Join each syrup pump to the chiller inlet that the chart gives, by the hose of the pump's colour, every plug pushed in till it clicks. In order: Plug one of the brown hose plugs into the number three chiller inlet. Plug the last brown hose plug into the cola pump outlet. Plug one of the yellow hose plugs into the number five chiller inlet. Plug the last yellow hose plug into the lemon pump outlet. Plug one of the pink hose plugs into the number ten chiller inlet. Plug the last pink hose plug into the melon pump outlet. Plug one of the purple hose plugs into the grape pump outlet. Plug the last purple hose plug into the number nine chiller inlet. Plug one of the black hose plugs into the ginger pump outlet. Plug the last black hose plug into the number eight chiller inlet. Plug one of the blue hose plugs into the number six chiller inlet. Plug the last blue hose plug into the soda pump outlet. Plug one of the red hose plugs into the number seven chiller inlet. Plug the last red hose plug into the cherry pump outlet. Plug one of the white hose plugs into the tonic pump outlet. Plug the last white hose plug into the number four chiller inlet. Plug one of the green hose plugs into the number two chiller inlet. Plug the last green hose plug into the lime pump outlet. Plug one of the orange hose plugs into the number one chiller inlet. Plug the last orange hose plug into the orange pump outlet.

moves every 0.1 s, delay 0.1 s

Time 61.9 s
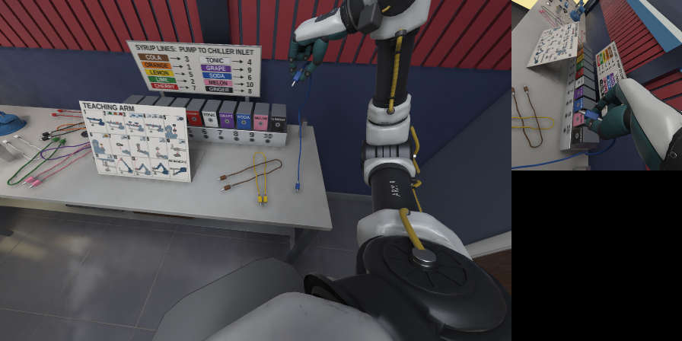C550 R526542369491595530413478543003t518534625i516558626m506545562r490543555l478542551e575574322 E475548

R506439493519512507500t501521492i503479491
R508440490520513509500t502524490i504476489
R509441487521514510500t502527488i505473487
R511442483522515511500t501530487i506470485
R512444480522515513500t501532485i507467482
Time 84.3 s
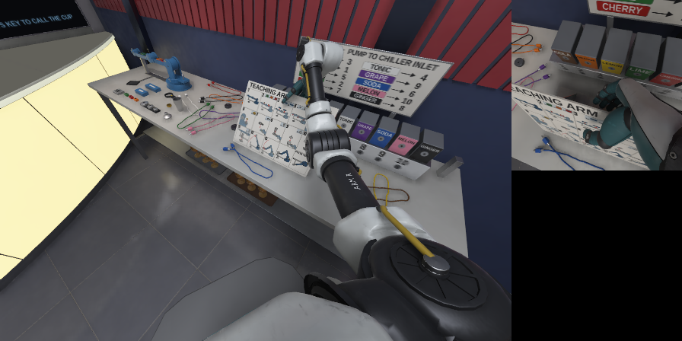C550 R533593424432573498551549571050t515515624i521579625m504580625r487581622l472582609e543576331 E475548

hold
Rt500505500i500495500m500495500r500495500l500495500
hold
Rt500505500i500495500m500495500r500494500l500495500
Rt500504500i500495500m500496500r500494499l500495500
Ri500495500m500496500r500494499l500495500
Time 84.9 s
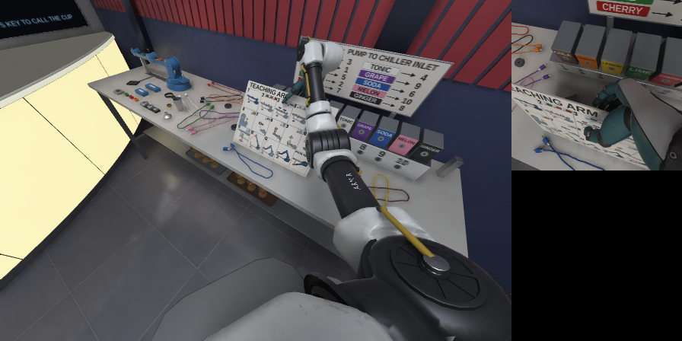C550 R533592424432573498551549571039t515520624i521573625m504574625r487574622l472576609e543576331 E475548

Rt500503500i500495500m500496500r500494500l500495500
Rt500504500i500495500m500496500l500495500
Ri500495500m500496500r500495500l500495500
Rt499504500i500495500m500496500r500495500l500495500
Rt499504500i500495500m500496500r500495500l500495500
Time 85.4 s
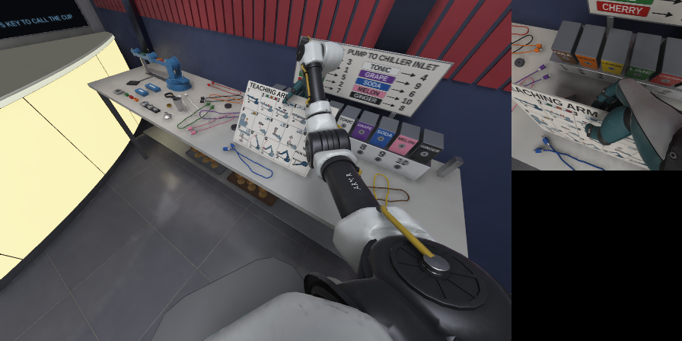C550 R533592424432573498551549571027t516525624i521565625m504568625r487566622l472568609e543576331 E475548

Rt500504500i500495500m500496500r500495500l500495500
Rt500504500i500495500m500496500r500495500l500495500
Rt500504500i500495500m500496500r500495500l500495500
Rt500505500i500494500m500496500r500495500l501494500
Rt500505500i500494500m500495500r500495500l501494500
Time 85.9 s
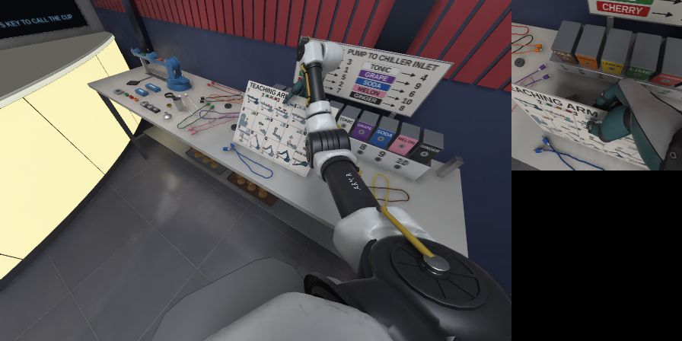C550 R533592424432573498551549571013t515531624i521557626m504561625r487558622l472560609e543576331 E475548

Rt500505500i500494500m500495500r500495500l500494500
Rt500505500m500495500r500496500
Rt500505500m500495500l500498500
Rt500500499m500495500
Rt500507498i500494498m500499500r500495500l500496500
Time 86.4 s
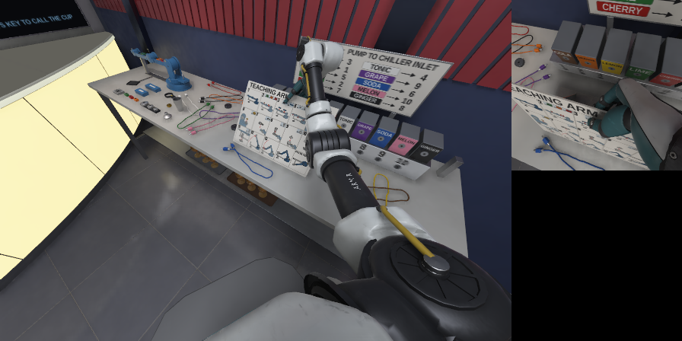C550 R533592424432573498551549571002t515536625i521552626m504553625r487552622l472553609e543576331 E475548

Rt502520492i499487495m500498498
Rt504532485i498481491m500495496r501495498
Rt505535482i498480490m500494496r502493497l501498499
Rl502498499
Rt504534483r501493497
hold
Rl501498499
hold
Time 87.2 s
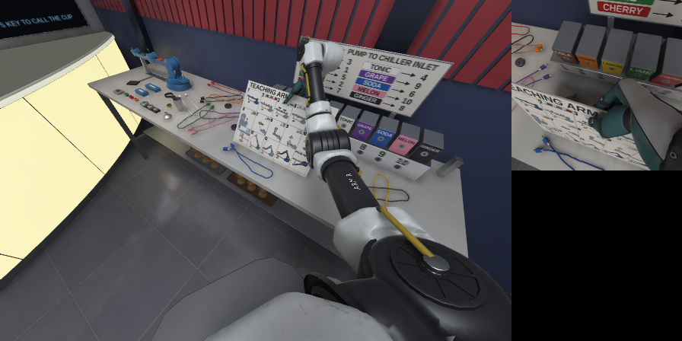C550 R533592424432573498550548572000t515538624i520550625m503551623r487550623l472550609e543576331 E475548

R499496497
R497492494r502492496
R495486491
R492480488
R491476486i498478490
R490475486
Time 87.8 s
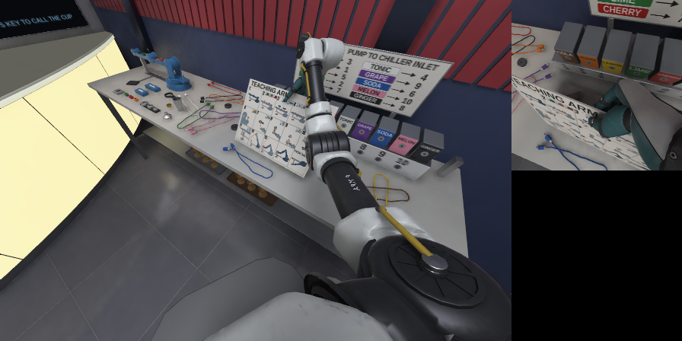C550 R531589421432573499551548571000t515539624i520551626m503551623r487549622l473548609e543577330 E475548

R493480488
R496489493
Rm501497499
hold
hold
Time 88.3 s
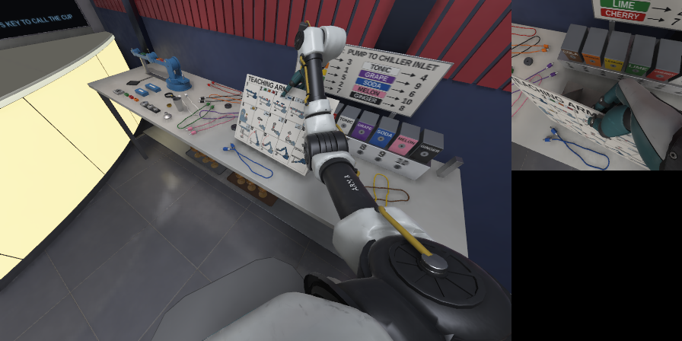C550 R528582417432573499551548571000t516538624i522550626m504550623r487548622l473548608e542577331 E475548

R500487499500499501500
R500476499
R500464499500498500500
R500458499500497500500
R500453498500497500500
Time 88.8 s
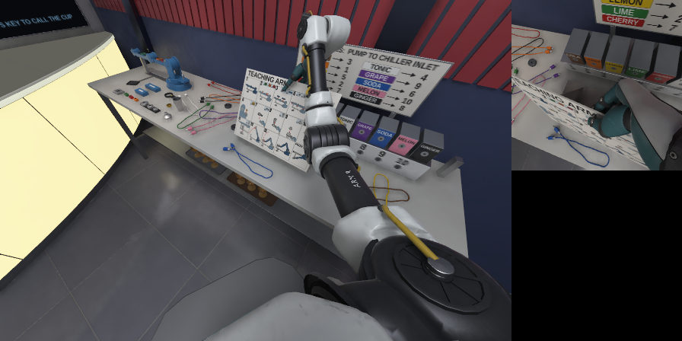C550 R528575418432573498549549572000t516538624i522550626m504550624r487548622l473548608e541571332 E475548

R500453497500497500500
R500453495
R501453494500499500500
R501454492500499500500
R501454490
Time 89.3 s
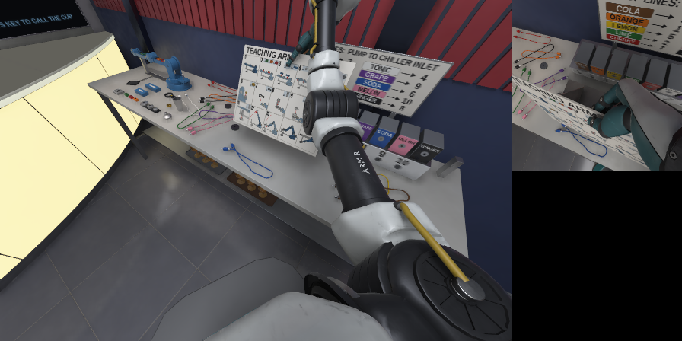C550 R529553417432573495546549574000t516538624i522550626m504550624r487548622l473548608e537550334 E475548

R500454489
R501455488
R501460488501500500500
R501467489
R500479492
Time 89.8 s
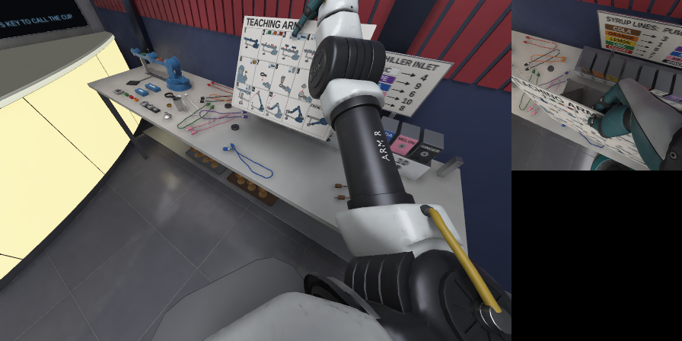C550 R530532413432573494546549574000t516538624i522550626m504550624r487548622l473548608e535528331 E475548

hold
hold
hold
R499498497500500501500t503534483r502492496
hold
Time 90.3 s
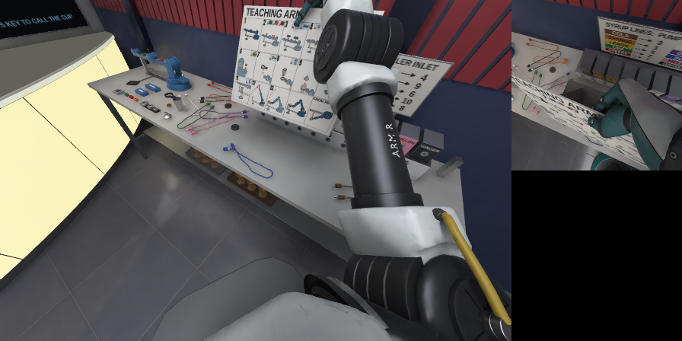C550 R530527412432573495546548575000t516538624i522550626m504550624r487548622l473548608e535522328 E475548

B501501495
B502503487
B503505477
B504506467
B505508458
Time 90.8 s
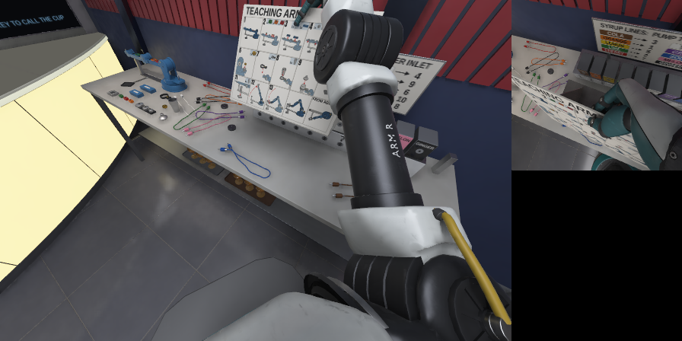C550 R530527412431572495545549575000t515538624i522550626m504550624r487548622l473548608e535522328 E475548

B506510449
B507511441
B508512434
B509514429
B510515423
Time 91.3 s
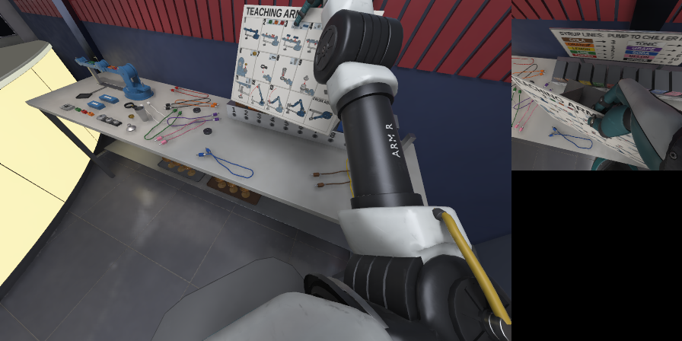C550 R530527412431572495545549575000t515538624i522550626m504550624r487548622l473548608e535522329 E475548

B511515418
B511516416
B511517413
B511516414
B511515415
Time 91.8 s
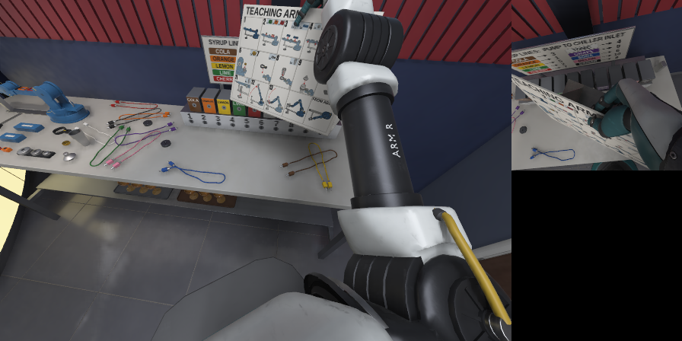C550 R530527412431572495545549575000t515538624i522550625m504550624r487548622l473548608e537522327 E475548

B511516417
R500499497 B510515420
Rm500498499r502492495 B510514423
B509513428
B508513436
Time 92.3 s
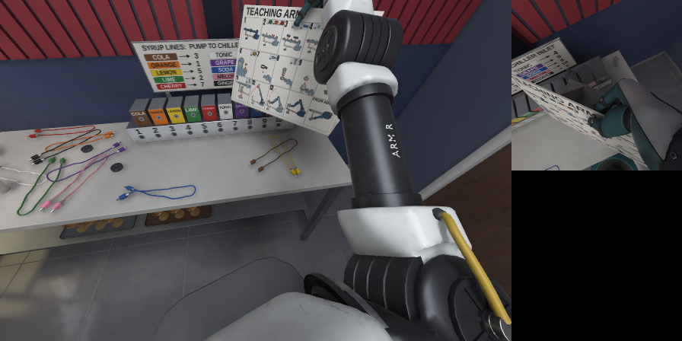C550 R530527412431572495545549575000t516538624i522550626m504550624r488548622l473548608e536523329 E475548

B507511443
Rr501494496 B506510450
B505508458
B504506468
B503504478
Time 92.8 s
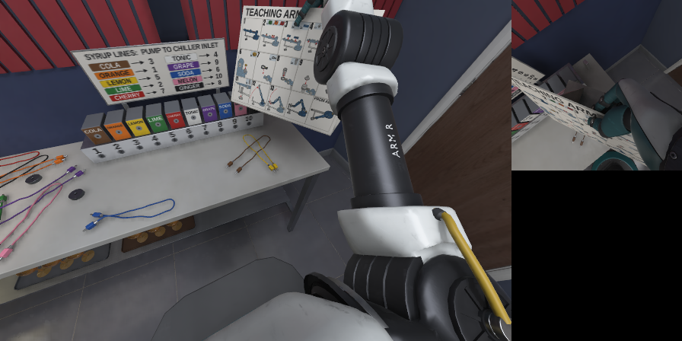C550 R530527412431572495545549575000t515538624i522550625m504550624r488549621l473548608e536523329 E475548

B501502488
hold
hold
hold
hold
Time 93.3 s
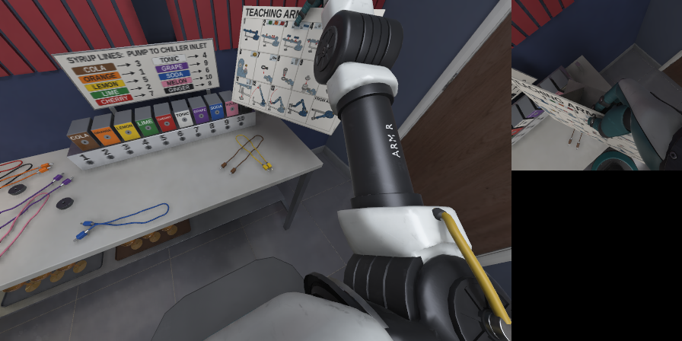C550 R530527412431572495545549575000t515538624i522550625m504550624r488549621l473548608e536523329 E475548

R503505500499503499500
R508513503499507499500
R513523507499511499500
R517529509500513500500
R518532509500514500500
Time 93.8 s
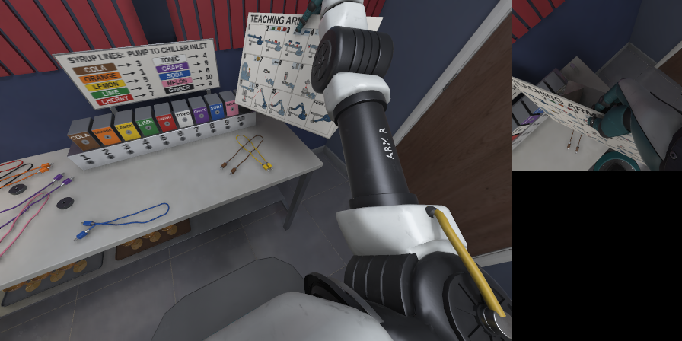C550 R533532415432573500552549570000t515538624i522550625m504550624r488549621l473548608e536529331 E475548

R519532507500513500500
R517533503500512500500
R517534500500512500500
R515536498499511500500
R512535498499509500500
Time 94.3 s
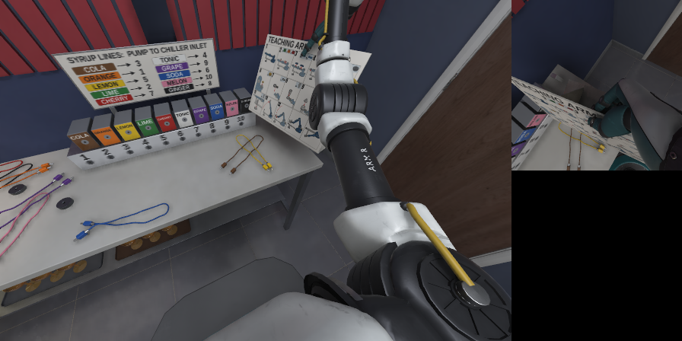C550 R542550419434573515567548557000t515538624i522550625m504551624r488549621l473548608e541551334 E475548

R507537499499511500500
R502538501500513500500
R498538502500513500500
R495536502500511500500i497479489r501494497
R495529502500508500500
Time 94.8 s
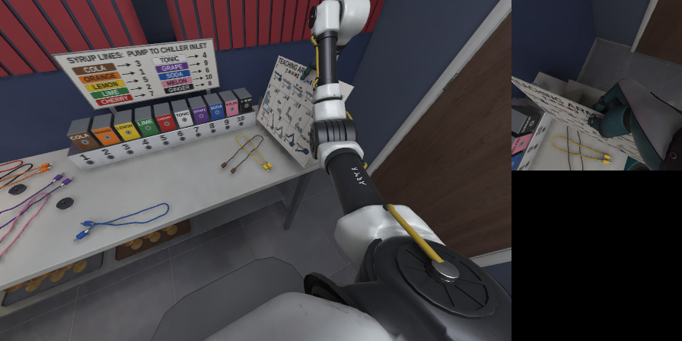C550 R545570421438574528577549542000t515538624i522550625m504551624r488549621l473548608e544571332 E475548

R496519500501505500500
R498507499
hold
hold
hold
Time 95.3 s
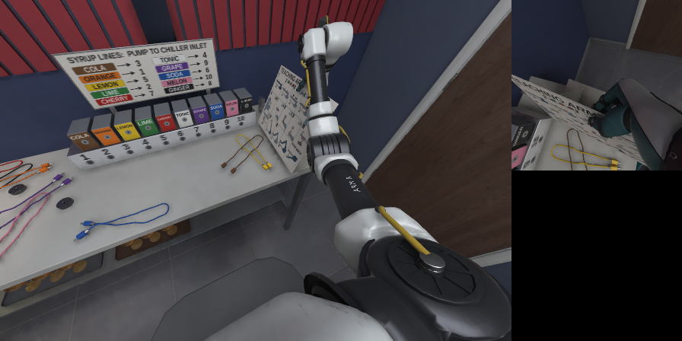C550 R544579422441573534580548536000t515538624i521550626m504551624r488549621l473548608e544579330 E475548

hold
hold
hold
hold
hold
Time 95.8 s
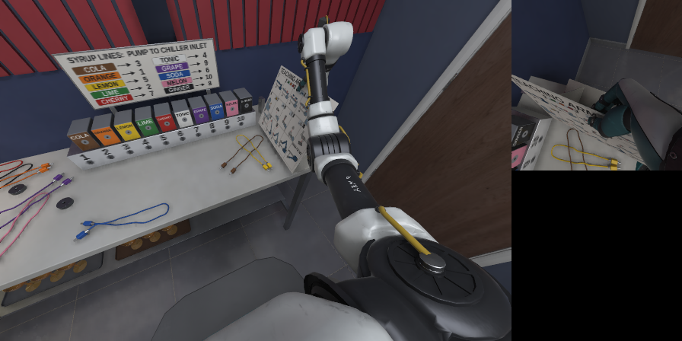C550 R544579422441573533580548536000t515538624i521551626m504551624r488549621l473548608e544578330 E475548

R502501500500498501500
R505505503500495501500
R507508505500494500500
R508507504500494500500
R509507502500496500500
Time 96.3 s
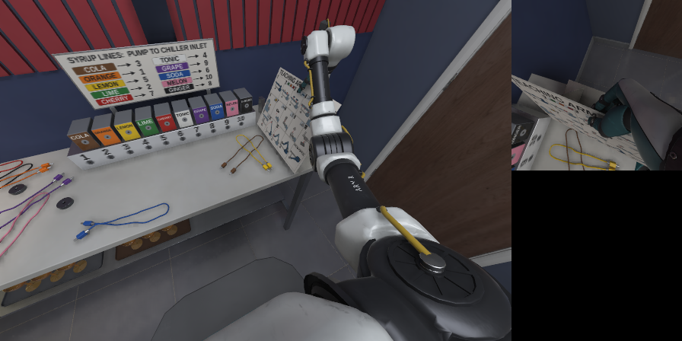C550 R546582423439573530578548540000t515538624i521550626m504551624r488549621l473548608e546578330 E475548

R512507499
R514508497
R514508497
R514507497
R513507498
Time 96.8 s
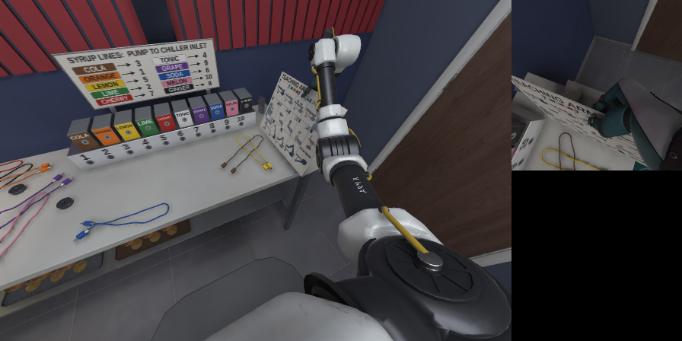C550 R552587424438573528576548543000t515538624i521550626m504551624r488549621l473548609e551579329 E475548

R509504498
hold
hold
hold
R499499497
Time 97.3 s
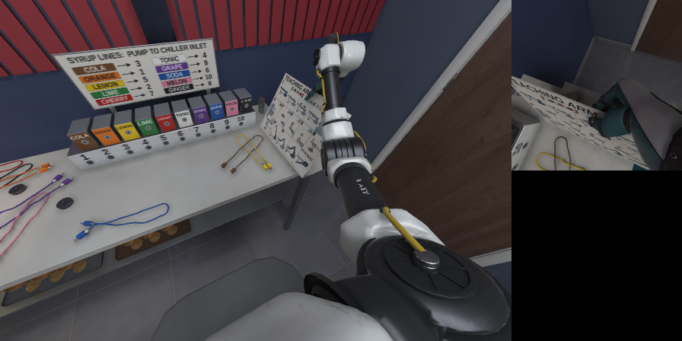C550 R555589424438573528576548543000t515538624i521550626m504551624r488549621l473548609e554580328 E475548

R499501498
R499503498500500499500
R499504498
R498504498
R499503498i497477489l502499500
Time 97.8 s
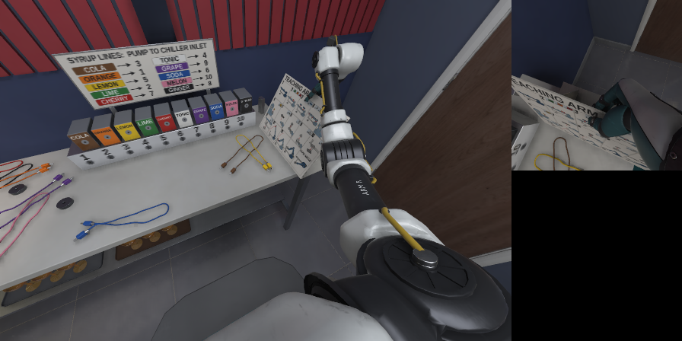C550 R555591424438574528577548543000t515539624i521550626m504551624r488549621l473548609e554581327 E475548

hold
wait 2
R499499498t501521491i498486494m500498499r501497498l500499500
Rt500504499i500498499m500499500r500499500l499500500
Rt500498500i500502501m500502500r500502500l499502500
Rt500497500i500503501m500504500r500504500l500504500
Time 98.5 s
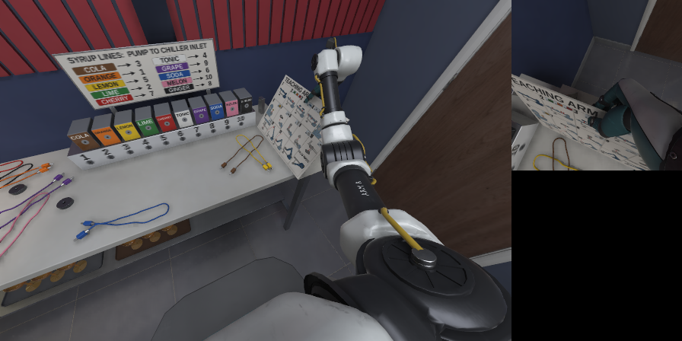C550 R555592424438574528577548543000t516538624i522551626m504551624r488549621l473548609e554582327 E475548

Rt499493499i499510500m500509500r500512500l500509500
Rt499480499i499521500m500520501r500521500l500524500
Rt499479500i499525499m500523501r500523500l500528500
Rt500486501l500521500
Rt500495500i500507499r500509500l500510500
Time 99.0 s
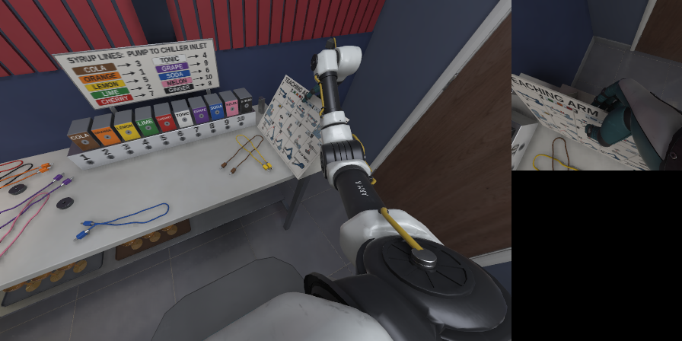C550 R555593424438574528577548543038t515519624i521572626m504571625r488571621l473572610e554582327 E475548

Rt500499500
Rm500501500
hold
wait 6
R501495498501500499500
R504488500502501497500
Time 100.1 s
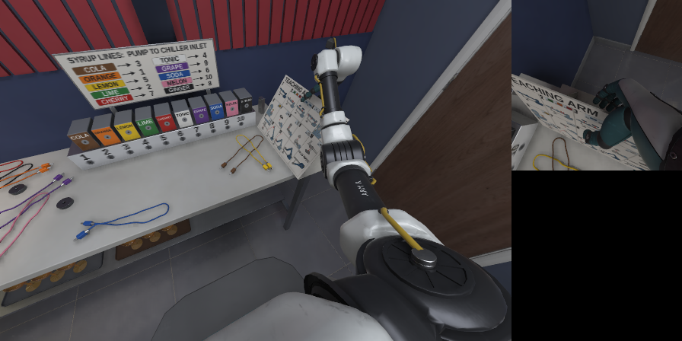C550 R555593424438574528577548543050t515514624i521579626m504579625r488579621l473582610e554582327 E475548

R507481501502502495500
R508477502503503494500
R508478502503503494500
R509478502503503494500
R509478502503503494500
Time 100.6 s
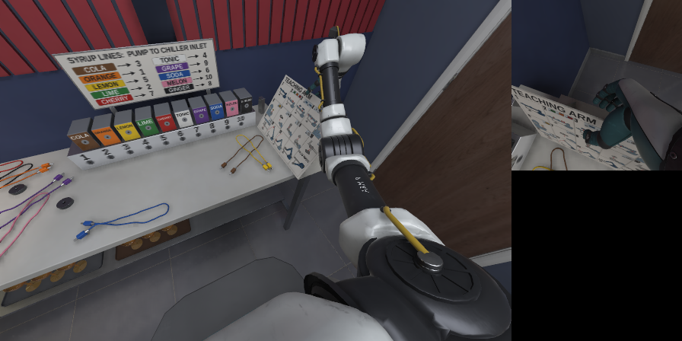C550 R560584426446577533582539542050t515514624i521579626m504579625r488579621l473582610e552578329 E475548

R509478502503503494500
R507481502503503495500
R503488500
R500495499
hold
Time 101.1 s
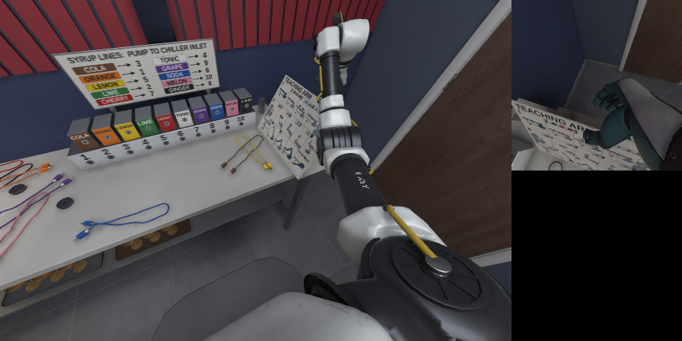C550 R563577428454580538586531539050t515514624i521579626m504579625r488579621l473582610e550573331 E475548

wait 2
Rt500498500i499503500m500498499
Rt500491501i498511501m500484491r500489497l500497500
Rt500482500i496519500m501469474r500473483l503477494
Rt500478499i495521498m502470458r502463460l506459476
Rt500483498i496514497m501483466r503474455l505465459
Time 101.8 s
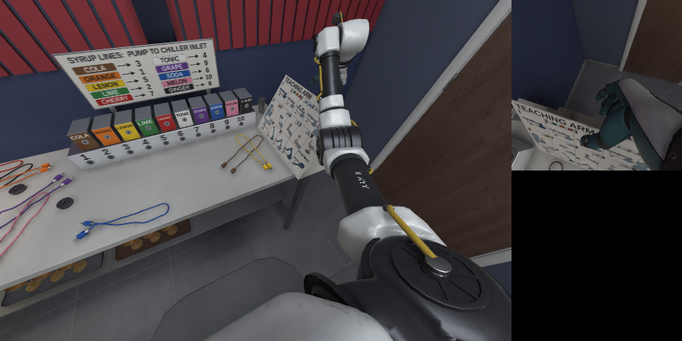C550 R563577428453580538586531539059t515501625i518595626m505553605r488557609l475564606e549573331 E475548

Rm501496479r502490469l502484462
Rl500499479
Rm500500496r500499496l500501491
Rt500503501i500497501m500500498r500501496l501500495
R491492496500494499500t500511501i500489500
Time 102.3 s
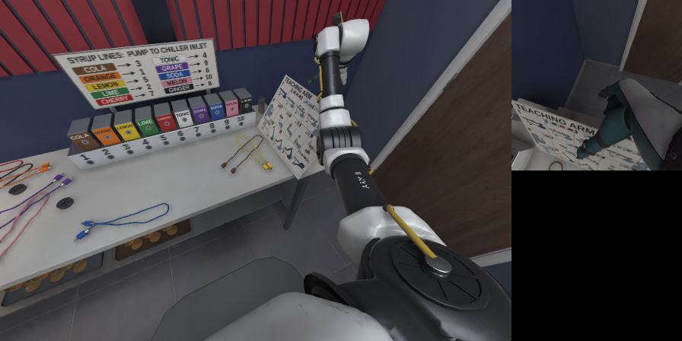C550 R563577428453580538586531539070t515488623i515601625m506544575r490539569l478539562e549573331 E475548

R479485494500485497500t500511501i500490500
R462485490499475496500t500512500i500492499
R449492486496468496500t500511500i500490500
R441505482494464496500t500512500i500488500
R442516481493463496500t500512500i500489500
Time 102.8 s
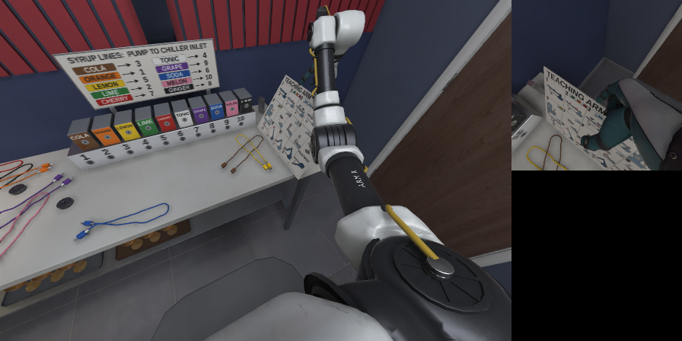C550 R547573423447583517568529567043t515506624i515584626m506544574r490540566l479539559e546572332 E475548

R444528480493463497500t500511500i500488500
R446532481493464498500t500510500i500495500
R448535480495465500500t500509500i500494500
R448536479496465501500t500500499i500495499
R450537478498467503500t501510498i502483497m500500498r500500498l500501499
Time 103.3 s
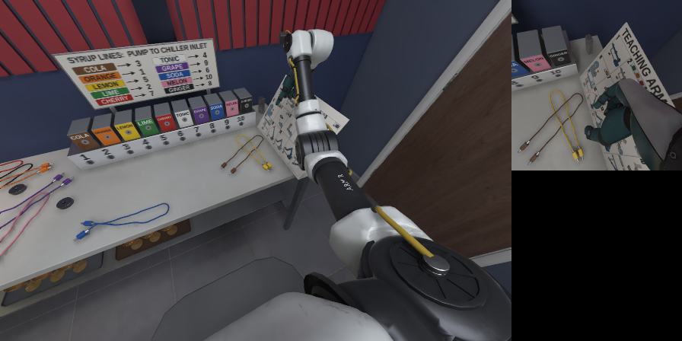C550 R520589413453585476518536592020t515522625i515571626m506544574r490540566l479539559e537577331 E475548

R449538476499467504500t500501500i500497500m501500500r499500500l500501500
R450538476500468506500t501514497i501489497m500500499r500500498l500500499
R450538475501469507500t500499501i499507501m500500501r500500501l500499501
R451538474503471509500
R451538473504473511500l500500501
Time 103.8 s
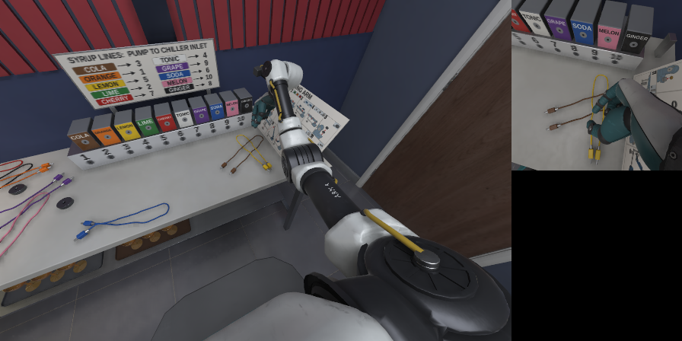C550 R498606402465582454468536588006t516531623i516560624m506543573r490540565l479539559e529586327 E475548

R453537473506475512500
R453539472507476513500
R457541472508478514500
R461544473509480514500
R472539479509485512500
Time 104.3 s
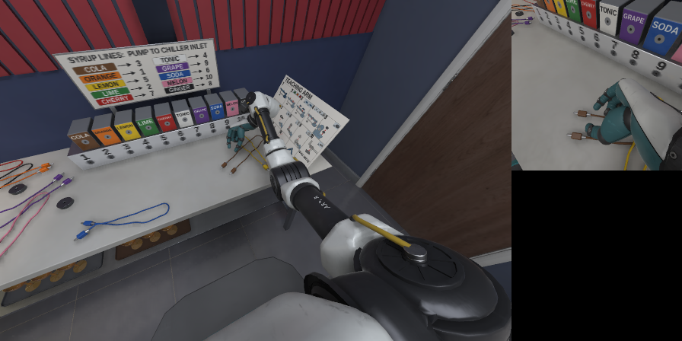C550 R473629387471580448425514564016t515525624i515568625m506544574r490540566l479539560e522596321 E475548

R484529487508491508500
R494517494506496505500
hold
hold
hold
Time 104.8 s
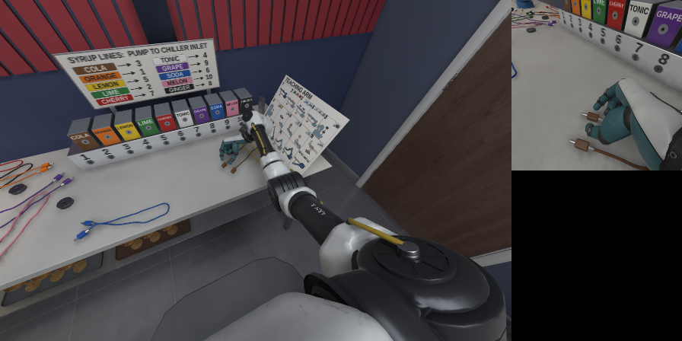C550 R466641383468582453417500556016t515525624i515568625m506544574r490540566l479539560e520603316 E475548

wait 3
R500498499
hold
hold
R500498499
hold
hold
R494504499
R490510500499501499500
R491514500
R496513500
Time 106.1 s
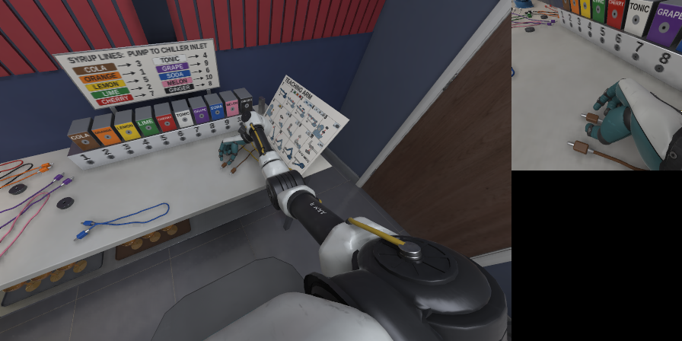C550 R465642384468582453417500556016t515525624i515568625m506544574r490540566l479539560e519601317 E475548

R500510499
R500506498
R500503498
hold
Rt499500500
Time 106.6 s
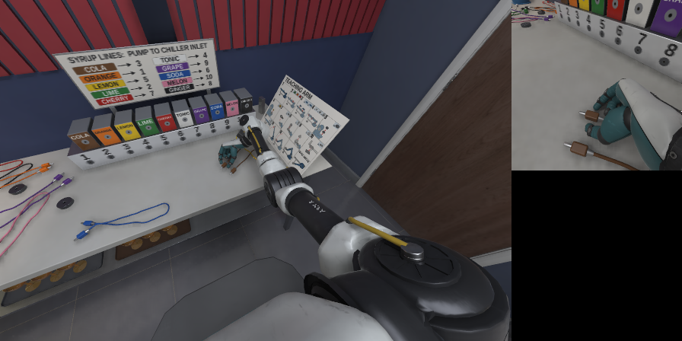C550 R464648384468582452417501557016t516525624i515568625m506544574r490540566l479539560e518599318 E475548

hold
Ri499500500
Rt499505500i499496500
Ri500496500
Rt499506500i500495500
Rt499505500i500495500
Rt499505500i500495500
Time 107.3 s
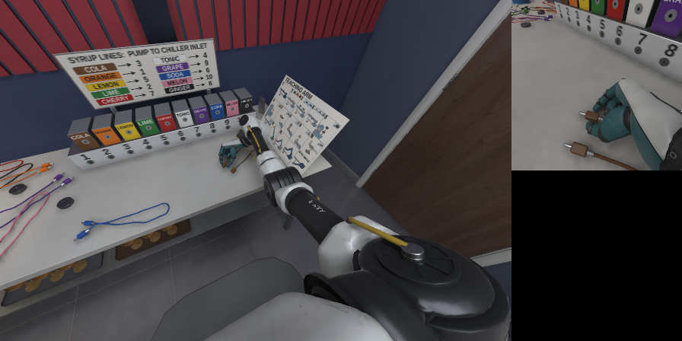C550 R464648384468582452417501556010t516529625i515564625m506543574r490540566l479539560e517599318 E475548

Rt499505500i500495500
Rt499506500i501494500
Rt500507498i501494498
Rt501520492i503481492m500500498r500500498l500500498
Rt503532485i506471485m500500497r500500497l501500497
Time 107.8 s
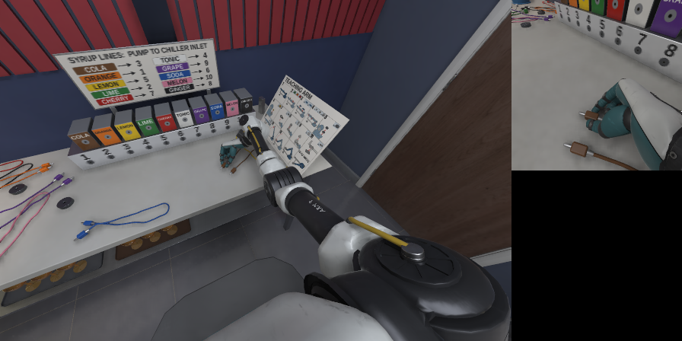C550 R464648384468582452417501557004t516533625i516560626m506544574r490540566l479539560e517599318 E475548

Rt503535483i507468483m500500497r500500497
Rm500500497r500500497l501501497
Rm500500497r500500497
Rm500500497r500500497l500500498
Rm500500497r500500497l500500498
R500497498
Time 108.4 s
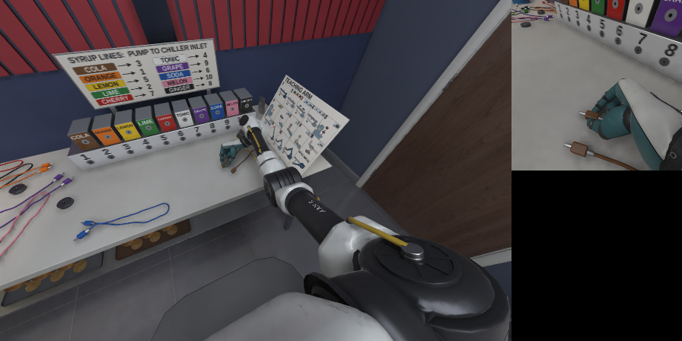C550 R464648384468582452418501557001t516535624i516558625m507544569r490540561l479540555e518599318 E475548

R500486499m500500497r500501497l500501498
R499472500500499500500t503531486i506470485m500500497l500501498
R499454502500499500500t501523491i504477490m500500497l500501498
R498444504499499499500t501516494i503484494m500500497r499501498l500501498
R499438506m500501498
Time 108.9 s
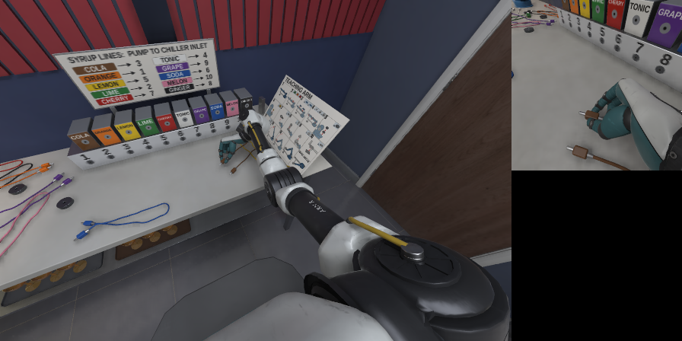C550 R464639385469582452417501556002t516535624i517559625m507544564r491541557l478541552e518599318 E475548

R499438508500500498500t502520493i502480492r500502499
R499438509502502499500t502516495i502484494r500502500
R499438510504504499500
R500440510505505500500
R500439511505506500500t503517494
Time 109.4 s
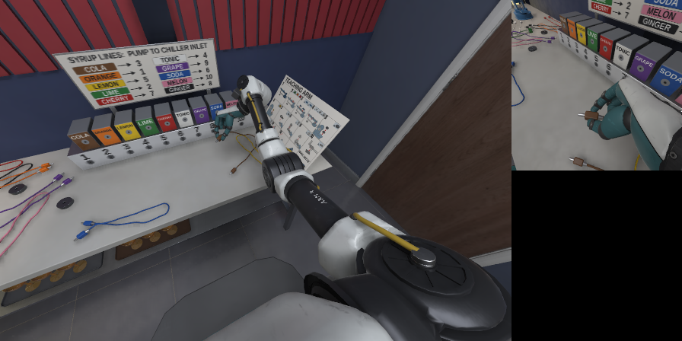C550 R464609389469583454418502558003t515534625i518559626m507545562r490543556l478542550e516589323 E475548

R501440510505508501500
R501439510506509502500
R502440510507509503500
R502440510507510503500
R503440509507511504500
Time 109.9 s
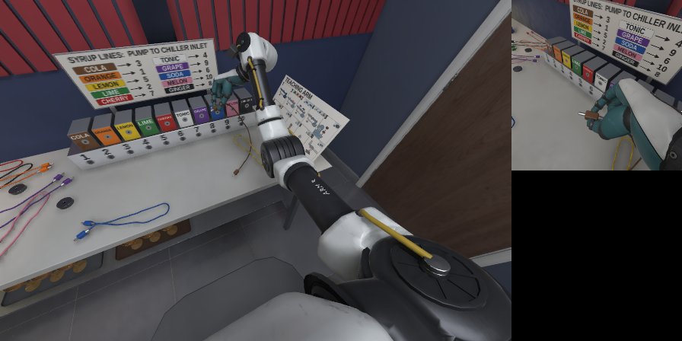C550 R464579396462586467427493568003t516534624i517559626m507545562r490543556l478542550e515578328 E475548

R503440508507512505500
R503440508508512507500
R504440508508512507500
R505441507508512508500
R506440506508513509500
